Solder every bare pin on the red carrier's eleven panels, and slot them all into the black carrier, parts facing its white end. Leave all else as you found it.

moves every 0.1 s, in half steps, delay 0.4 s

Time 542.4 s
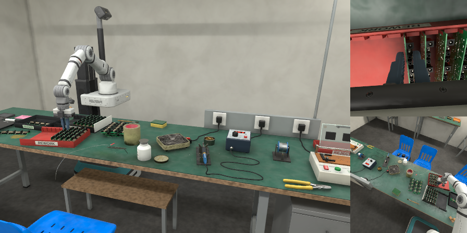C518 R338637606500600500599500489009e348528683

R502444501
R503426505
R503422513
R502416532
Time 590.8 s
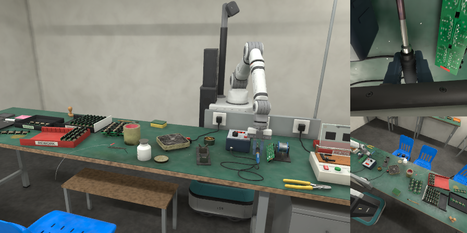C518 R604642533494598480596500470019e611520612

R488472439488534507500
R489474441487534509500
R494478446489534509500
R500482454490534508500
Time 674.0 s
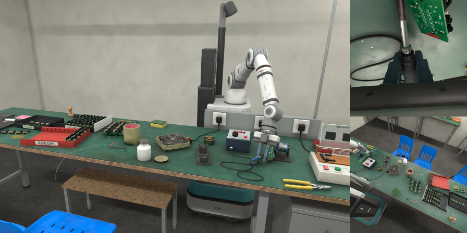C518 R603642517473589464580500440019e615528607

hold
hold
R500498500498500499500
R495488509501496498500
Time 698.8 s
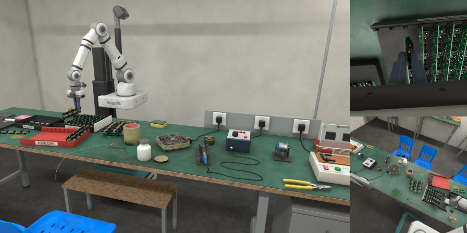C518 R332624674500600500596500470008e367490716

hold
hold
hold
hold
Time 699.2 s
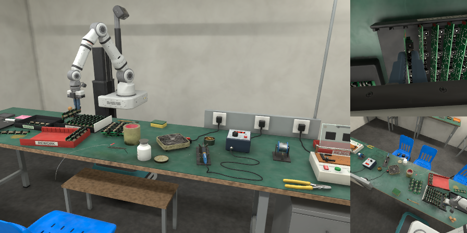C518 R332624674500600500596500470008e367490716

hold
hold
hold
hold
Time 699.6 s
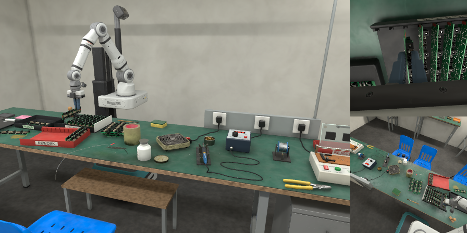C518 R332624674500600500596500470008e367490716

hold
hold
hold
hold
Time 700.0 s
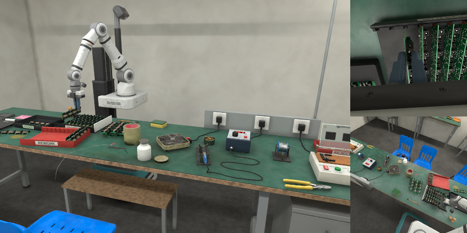C518 R332624674500600500596500470008e367490716

hold
hold
hold
hold
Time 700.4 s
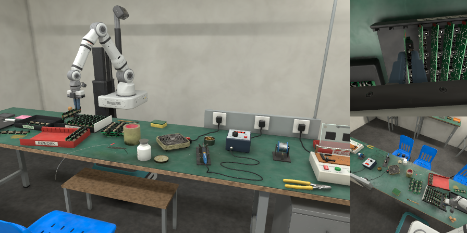C518 R332624674500600500596500470008e367490716

hold
hold
hold
hold
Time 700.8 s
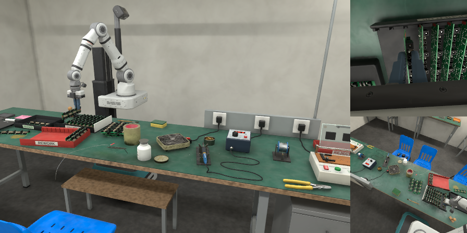C518 R332624674500600500596500470008e367490716

R502520501
R502540501
R501540498
R500530500
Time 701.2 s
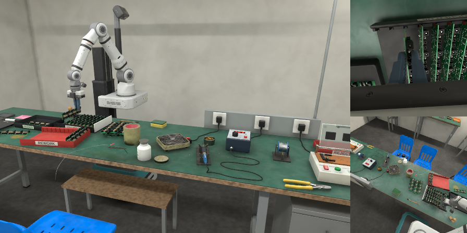C518 R332624674500600500596500470008e367490716

R500524500
R500524500
R502524501
R502522501
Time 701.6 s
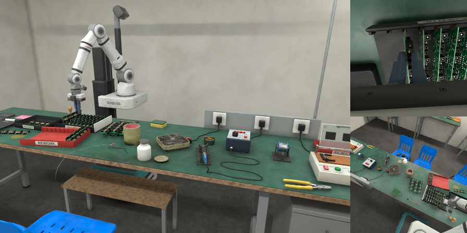C518 R332630674500600500596500470008e364493713

R502512501
hold
hold
hold
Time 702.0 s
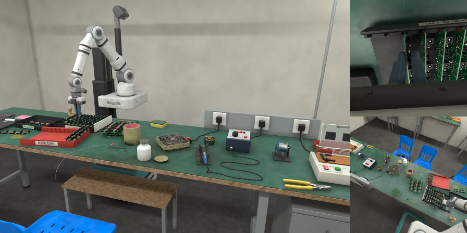C518 R332635674500600500596500470008e361496710

hold
hold
R502500501500500500510
R502500501500500500509
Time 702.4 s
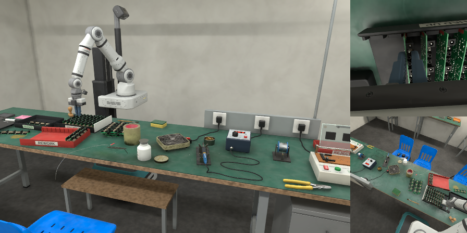C518 R332637674500600500596500470008e361497709

hold
hold
hold
R498482499
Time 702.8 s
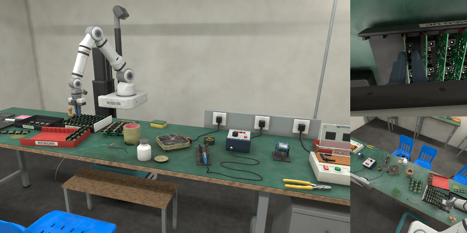C518 R332637674500600500596500470010e361497709

R500452500
R502426494498496499500
R507414483497490497503
R509430467493482494500
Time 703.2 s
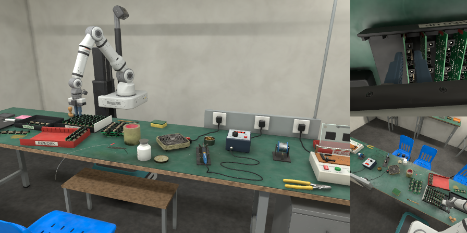C518 R332637674500600500596500470017e361497709

R512458456488474492500
R514480448486468492500
R515492446486466492500
R515496446486468492500
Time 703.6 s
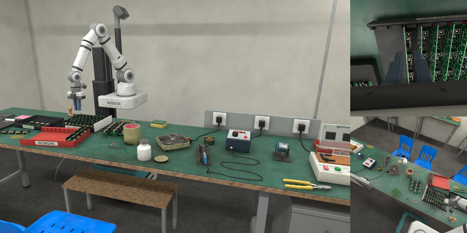C518 R332623672501600498596499474018e367490716

R516496448484468489500
R516496448484468489500
R516496448486468492500
R517496447486468492500
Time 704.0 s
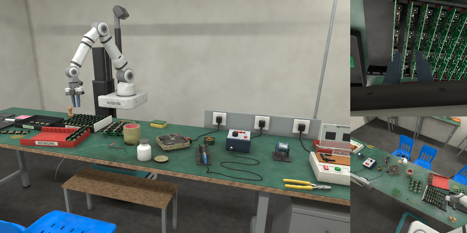C518 R335617662508599490600492496020e369489716

R517494447484468491500
R516494448484468491500
R516494450484468491500
R516494450486468492500
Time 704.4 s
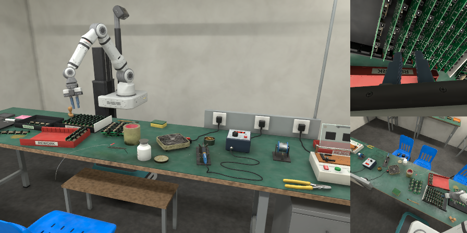C518 R339616651518597482597486520020e367492712

R516496450486468492500
R516496448486466490500
R516494448484468489500
R516494450484468491500
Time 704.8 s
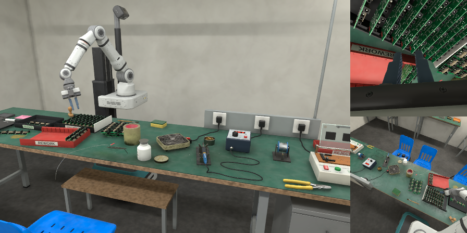C518 R343615640529593477588483544020e365496707

R518496451484468491500
R518500449486468492500
R517502447486468492500
R518508443486468492500
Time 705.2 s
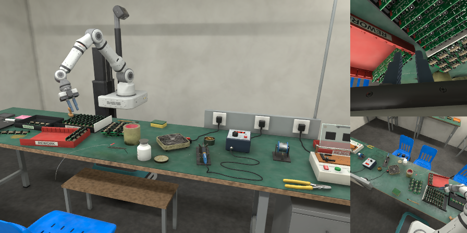C518 R346614629541588476573484566020e362502701

R519514439484468491500
R521524433484468489500
R524532430484468489500
R523544423486468492500
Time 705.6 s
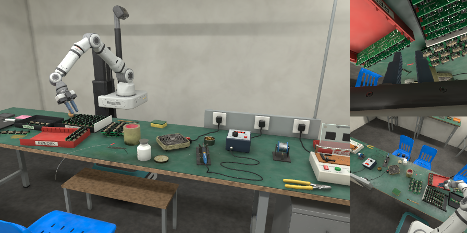C518 R350614618552583478554488583020e359509693

R524550420486470492500
R522550427488474492500
R518542441489478493500
R511524461491486495500
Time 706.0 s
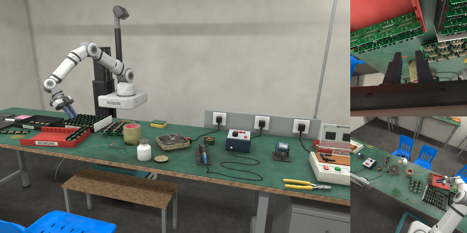C518 R354618604563576484531495595020e357524682

R504510485
R501500498
hold
hold
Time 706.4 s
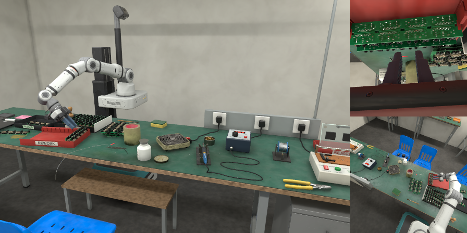C518 R359628589569571491511502599020e356549670

hold
hold
hold
hold
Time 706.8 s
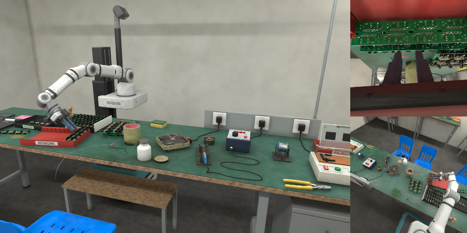C518 R360630587570571491509504600020e357553669

hold
hold
hold
hold
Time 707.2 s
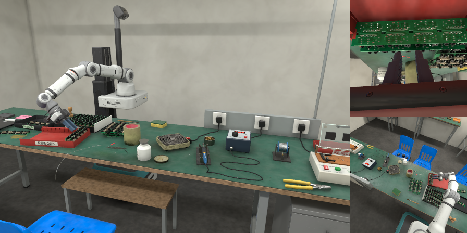C518 R360630587570571491509504600020e356553669

hold
hold
hold
hold
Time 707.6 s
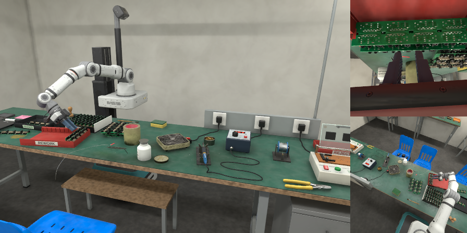C518 R360630587570571491509504600020e356553669

hold
hold
hold
hold
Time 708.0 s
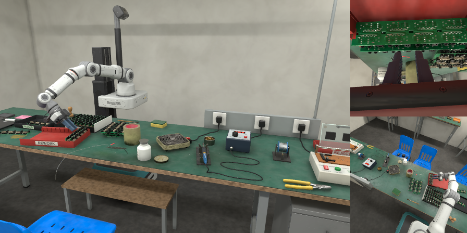C518 R360630587570571491509504600020e356553669

hold
hold
hold
hold
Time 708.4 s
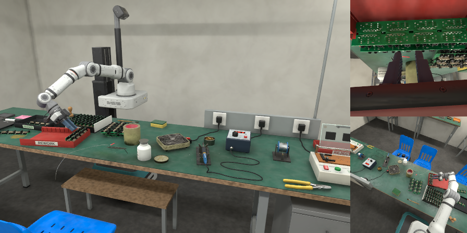C518 R360630587570571491509504600020e356553669

hold
hold
hold
hold
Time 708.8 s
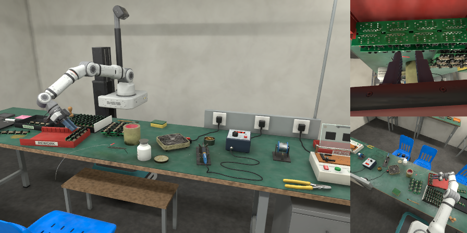C518 R360630587570571491509504600020e356553669

hold
hold
hold
hold
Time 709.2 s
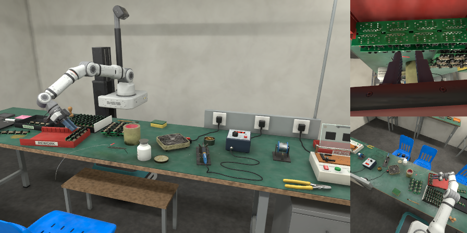C518 R360630587570571491509504600020e356553669

hold
hold
hold
hold
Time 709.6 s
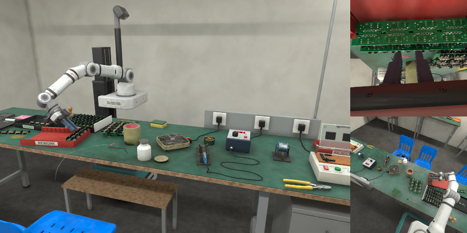C518 R360630587570571491509504600020e356553669

hold
hold
hold
hold
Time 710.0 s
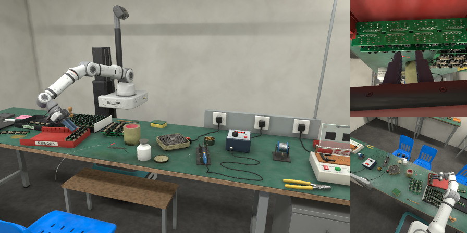C518 R360630587570571491509504600020e356553669

hold
hold
hold
hold
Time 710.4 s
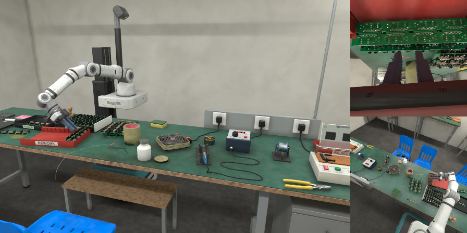C518 R360630587570571491509504600020e356553669

hold
hold
hold
hold
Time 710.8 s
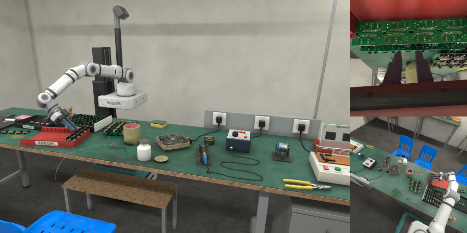C518 R360630587570571491509504600020e356553669

hold
hold
hold
hold
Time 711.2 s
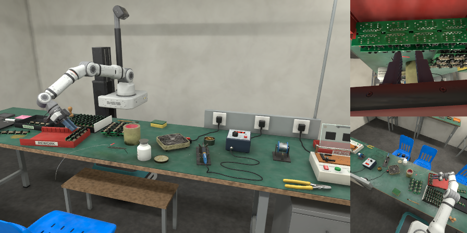C518 R360630587570571491509504600020e356553669

hold
hold
hold
hold
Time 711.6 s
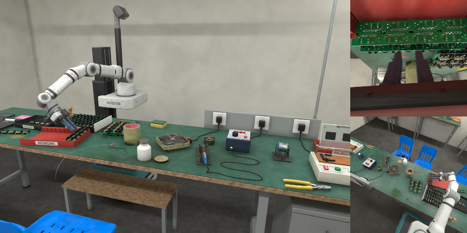C518 R360630587570571491509504600020e356553669

hold
hold
hold
hold
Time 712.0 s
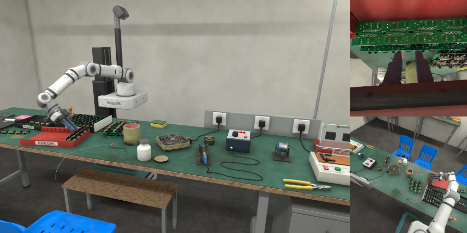C518 R360630587570571491509504600020e356553669

hold
hold
hold
hold
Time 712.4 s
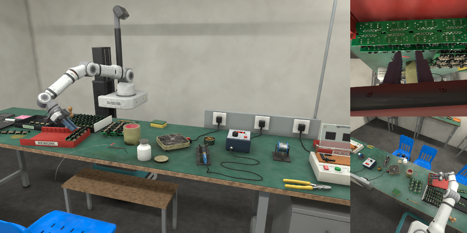C518 R360630587570571491509504600020e356553669

hold
hold
hold
hold
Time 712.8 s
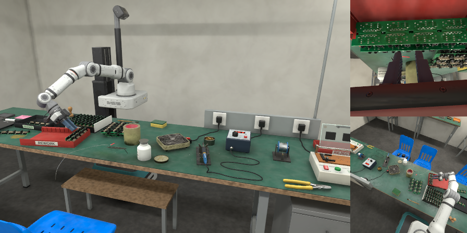C518 R360630587570571491509504600020e356553669

hold
hold
hold
hold
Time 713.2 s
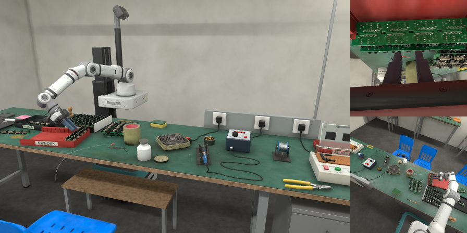C518 R360630587570571491509504600020e356553669

hold
hold
hold
hold
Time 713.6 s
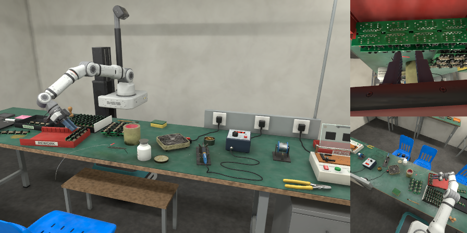C518 R360630587570571491509504600020e356553669

hold
hold
hold
hold
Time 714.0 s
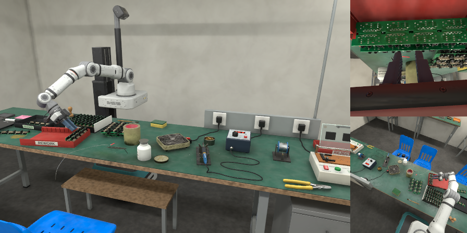C518 R360630587570571491509504600020e356553669

hold
hold
hold
hold
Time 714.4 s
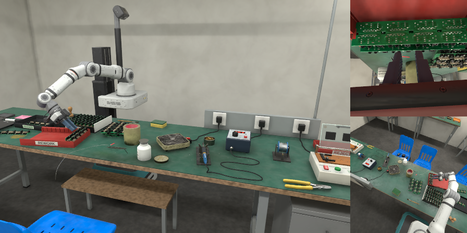C518 R360630587570571491509504600020e356553669

hold
hold
hold
hold
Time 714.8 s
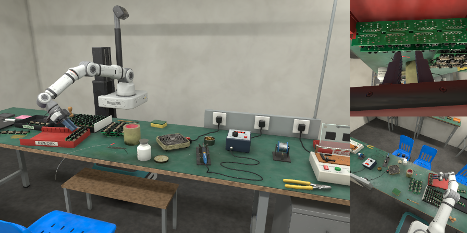C518 R360630587570571491509504600020e356553669

hold
hold
hold
hold
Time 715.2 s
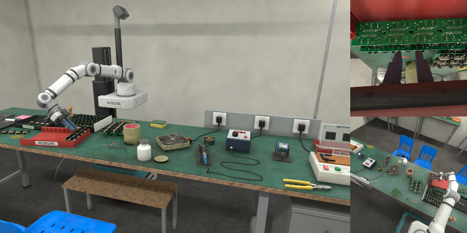C518 R360630587570571491509504600020e356553669

hold
hold
hold
hold
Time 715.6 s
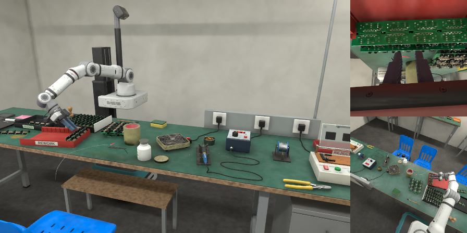C518 R360630587570571491509504600020e356553669

hold
hold
hold
hold
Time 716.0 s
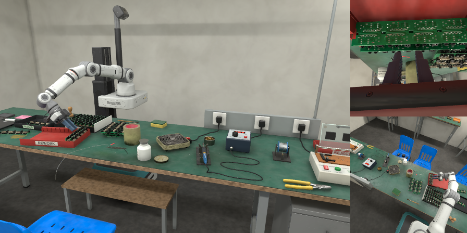C518 R360630587570571491509504600020e356553669

R499500502505512504500
R500500506512524508500
R502496509514530510500
R502498509513532512500
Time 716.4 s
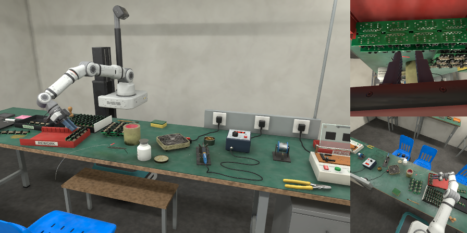C518 R360630587570571491509504600020e356553669

R501498511515532513500
R501498511516532511500
R500498508516532511500
R499500510516532511500
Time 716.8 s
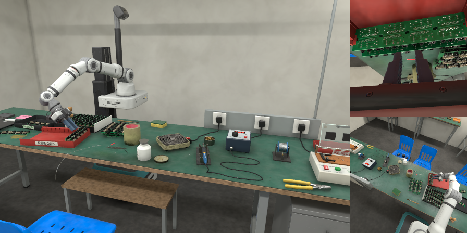C518 R360630588565574486523498597020e358545671

R499498510514532510500
R499498510513532512500
R499498510515530513500
R501498511516530511500
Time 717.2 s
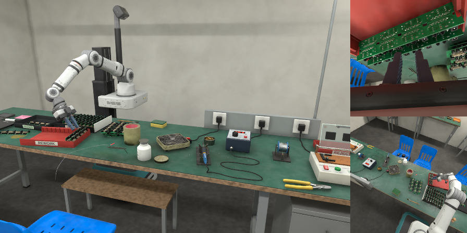C518 R360630590555581480546490588020e361534674

R499498512514532510500
R501498513514532510500
R501498513516532511500
R501500513516532511500
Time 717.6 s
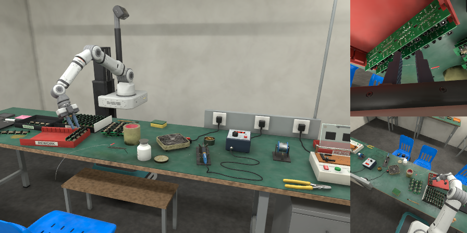C518 R360629592542588478566487574020e365526676

R499498512516532511500
R501496513516532511500
R501498513515532513500
R500498515513532512500
